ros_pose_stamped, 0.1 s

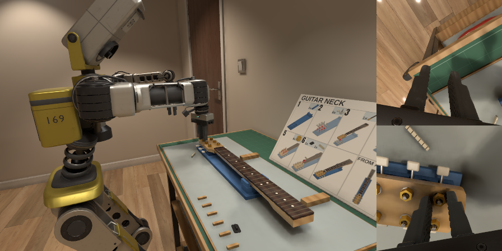R 489 79 77, 0 0 -100, -25 97 0, 21. L 438 346 164, 0 1 -100, 60 -80 0, 25. Base. Camera 39 -797 402, 38 89 -26, 91 -41 -8
right_pose: {position: {x: 0.4893, y: 0.0795, z: 0.0772}, orientation: {x: 0.124, y: -0.992, z: 0.001, w: 0.002}}
right_gripper: {position: 0.0211}
left_pose: {position: {x: 0.4376, y: 0.3459, z: 0.1641}, orientation: {x: -0.949, y: -0.316, z: -0.003, w: 0.002}}
left_gripper: {position: 0.0249}
base: {forward: 0.0000, left: 0.0000, turn_left: 0.000}

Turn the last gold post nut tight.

right_gripper: {position: 0.0001}
left_pose: {position: {x: 0.4377, y: 0.3460, z: 0.1639}, orientation: {x: -0.949, y: -0.316, z: -0.003, w: 0.002}}
base: {forward: 0.0000, left: -0.0001, turn_left: 0.000}
